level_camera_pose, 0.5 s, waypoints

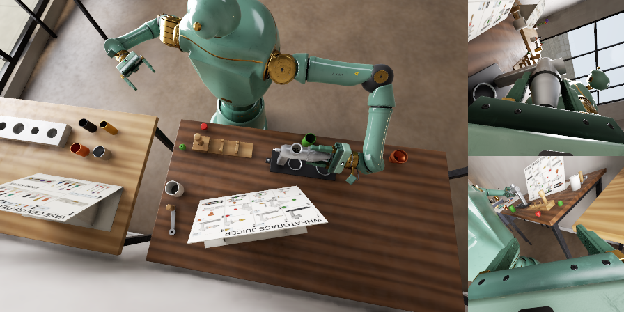R -472 851 644, 67 18 -72, -74 21 -64, 110. L 246 788 238, -99 1 15, 7 -86 51, 58. Base. Camera 949, -5 96 29, 100 5 0
R382713411567518428426521436110 L562697309401501515507414551058 B500500500

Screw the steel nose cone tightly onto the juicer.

L562697310401501515514480597048
